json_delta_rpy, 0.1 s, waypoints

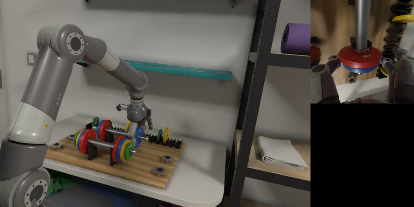R 649 -55 97, 25 2 -97, 97 7 25, 93, tips 0 -64 176, 30 95 176, 0 52 178, -30 95 176. Base. Camera -299 -486 522, 91 34 -24, 37 -92 9

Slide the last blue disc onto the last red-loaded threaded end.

{"arm": {"position": {"x": -0.3, "y": 2.5, "z": 0.6}, "rotation": {"roll": 0.1, "pitch": -0.5, "yaw": 0.1}, "grip": 0.65, "thumb": {"thumb_x": 0.0, "thumb_y": -3.0, "thumb_z": -0.1}, "index": {"index_x": 0.0, "index_y": 1.0, "index_z": -0.2}, "middle": {"middle_x": 0.0, "middle_y": 3.7, "middle_z": 0.1}, "ring": {"ring_x": 0.0, "ring_y": 0.8, "ring_z": -0.5}}}
